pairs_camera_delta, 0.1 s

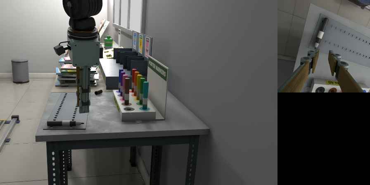R -192 37 974, -9 87 48, -34 -48 81, 32. Base. Camera 388, 4 -96 -27

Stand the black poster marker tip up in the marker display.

position x=-17 y=+8 z=-8 rotation rx=-7.0 ry=+0.9 rz=+8.9 grip=+1 | base forward=+0 left=+0 turn_left=+0.0
